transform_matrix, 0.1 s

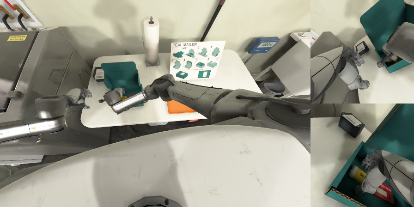R 583 172 763, 2 -1 -100, 99 -14 2, 72, tips 11 7 134, 25 95 136, 7 95 136, -11 96 132. L 487 317 946, 7 0 -100, -100 5 -7, 59, tips 12 -13 134, 25 -88 135, 7 -89 135, -11 -89 131. Base. Head -13 64. Camera 116 -10 1505, 43 -10 -90, -23 -97 0
right matrix: 0.140 0.990 0.023 0.583 0.990 -0.140 -0.008 0.172 -0.004 0.024 -1.000 0.763; gripper: 0.072; thumb: 0.011 0.007 0.134; index: 0.025 0.095 0.136; middle: 0.007 0.095 0.136; ring: -0.011 0.096 0.132
left matrix: -0.048 -0.997 0.068 0.487 -0.999 0.048 -0.002 0.317 -0.001 -0.068 -0.998 0.946; gripper: 0.059; thumb: 0.012 -0.013 0.134; index: 0.025 -0.088 0.135; middle: 0.007 -0.089 0.135; ring: -0.011 -0.089 0.131
base: 0.000 0.000 0.000
head: -0.227 1.112

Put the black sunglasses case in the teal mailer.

right matrix: 0.140 0.990 0.023 0.583 0.990 -0.140 -0.008 0.172 -0.004 0.024 -1.000 0.771; thumb: 0.012 0.007 0.134
left matrix: -0.048 -0.997 0.067 0.487 -0.999 0.048 -0.002 0.317 -0.001 -0.067 -0.998 0.946; thumb: 0.013 -0.014 0.134
